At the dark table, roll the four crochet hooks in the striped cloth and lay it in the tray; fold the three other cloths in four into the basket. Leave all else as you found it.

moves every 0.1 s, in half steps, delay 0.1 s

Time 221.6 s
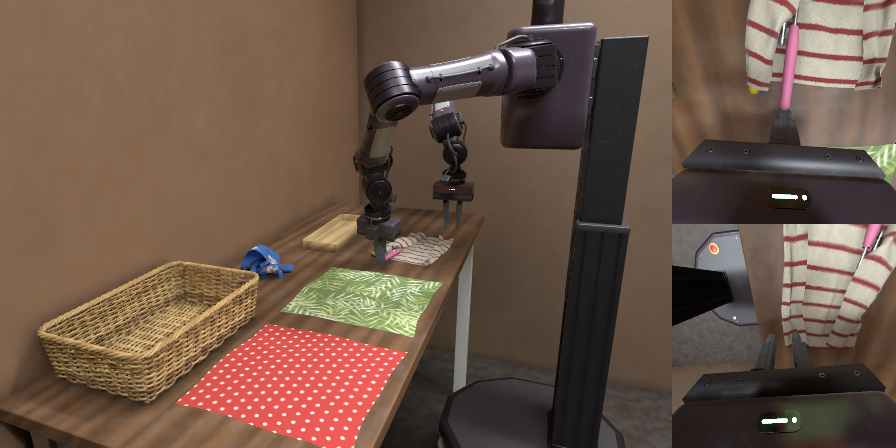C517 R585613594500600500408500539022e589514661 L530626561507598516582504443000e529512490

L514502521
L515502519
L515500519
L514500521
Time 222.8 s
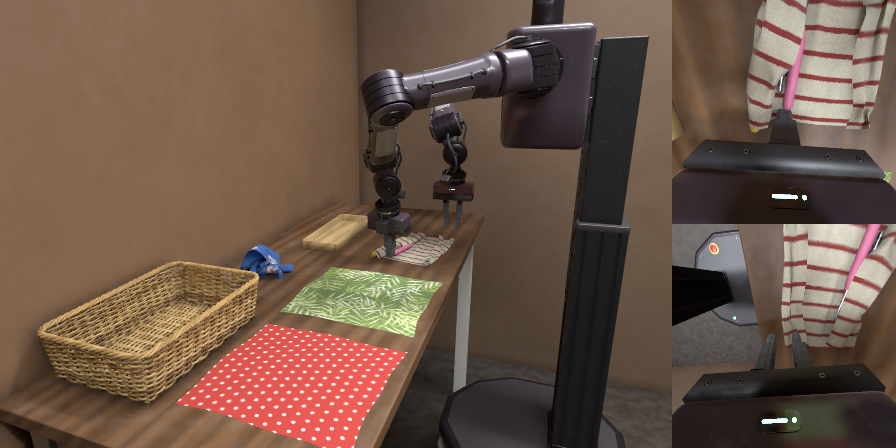C517 R585613594500600500408500539022e589514661 L537626572507598516582504443000e528516500

hold
L496498491e499490497
L490494481
L482492470
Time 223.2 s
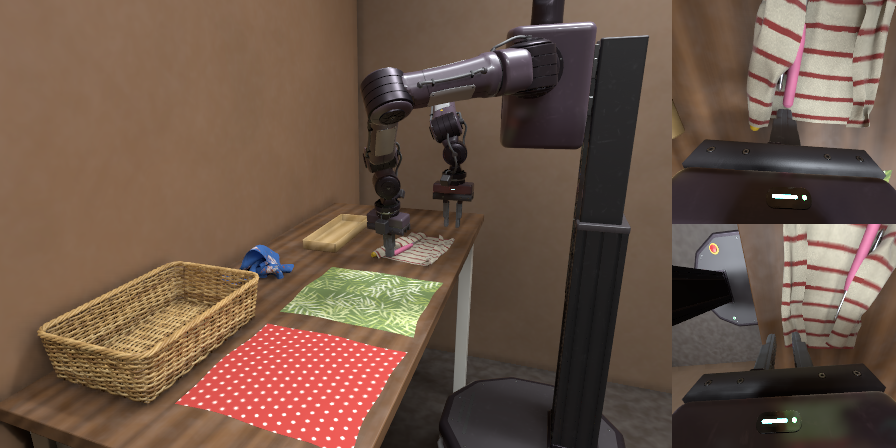C517 R585613595500600500408500539022e589514661 L536626571507598516582504443000e528515500

L475494462
L468496466500502500500
L465500477500504500500
L456504498499508502500
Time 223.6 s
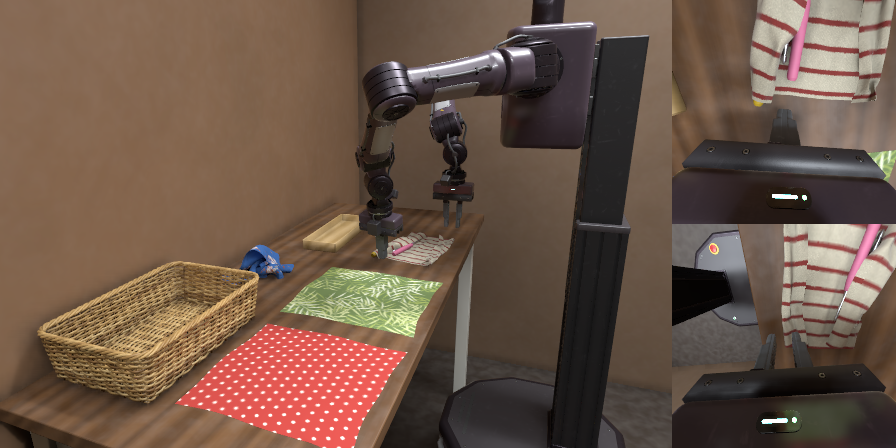C517 R585613594500600500408500539022e589514661 L529624563507598516581504442000e529512492

L453506512501510503500
L463506515501508503500
L475506509499506502500
L487504507500504500500
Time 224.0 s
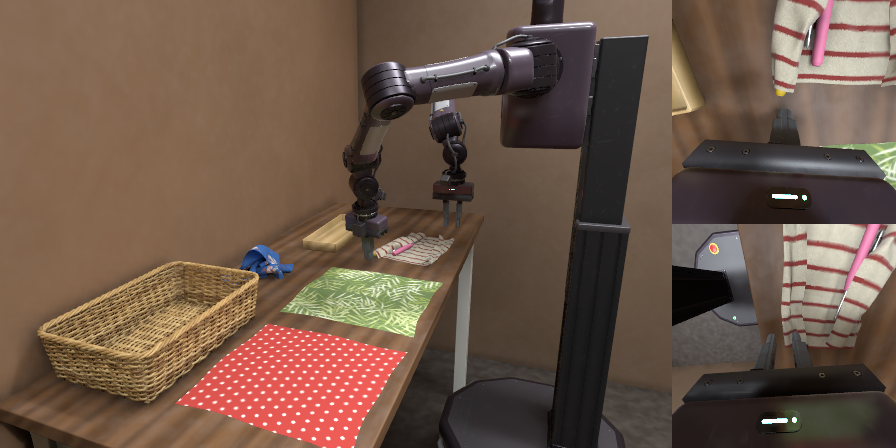C517 R585613595500600500408500539022e589514661 L521625566507598516578505437000e528512496

hold
hold
hold
L505502503
L507504508
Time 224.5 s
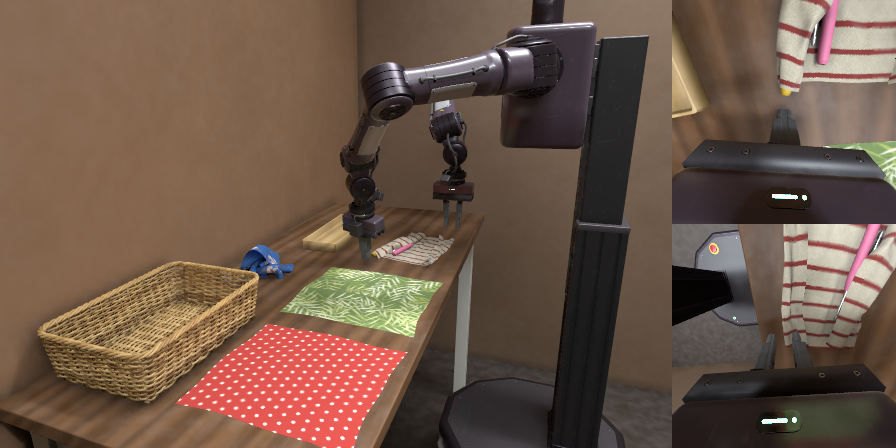C517 R585613594500600500408500539022e589514661 L520626566507598516577505436000e528512497

L511504514
L514502516e497498519
L514502516
L512502515
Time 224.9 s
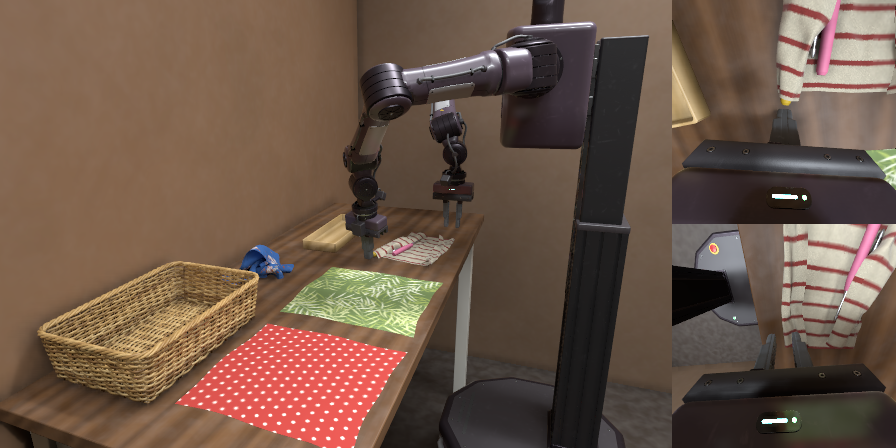C517 R585613594500600500408500539022e589514661 L522626569507598516577505436000e527513500

L511500513
L511500513
L513500514
L511502513
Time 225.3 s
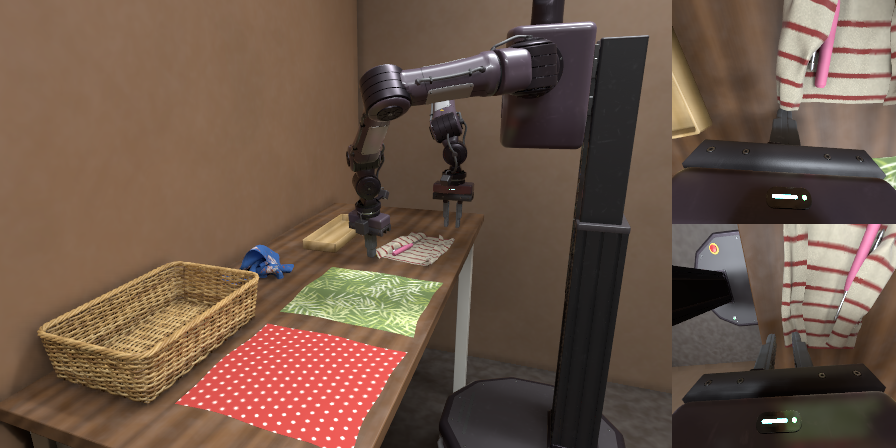C517 R585613594500600500408500539022e589514661 L524626573507598516577505436000e527513502

L509502509
L504500502
L497498489
L490494481
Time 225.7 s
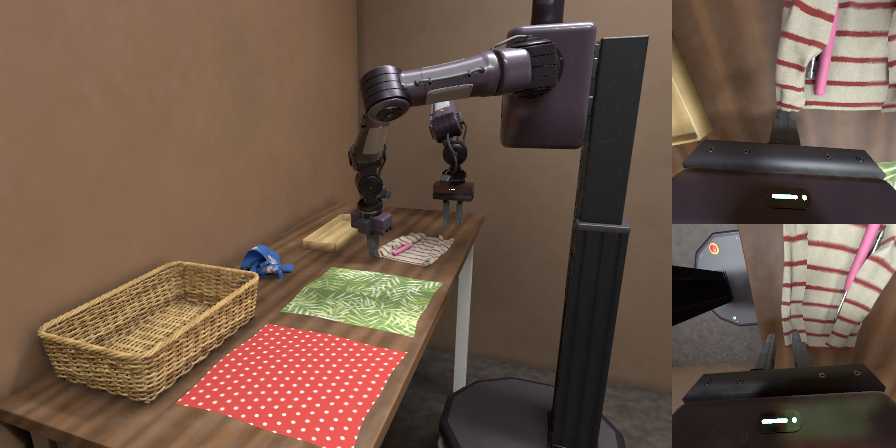C517 R585613594500600500408500539022e589514661 L525626574507598516577505436000e527514504

L489484478
L491474482
L494470486
L497476492
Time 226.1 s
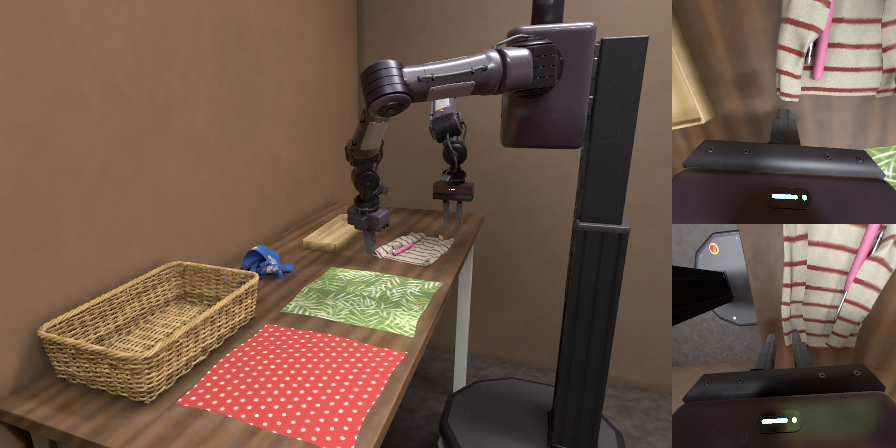C517 R585613594500600500408500539022e589514661 L523621570507598516577505436000e527511499

L502486496
hold
hold
L500502500
L502502501
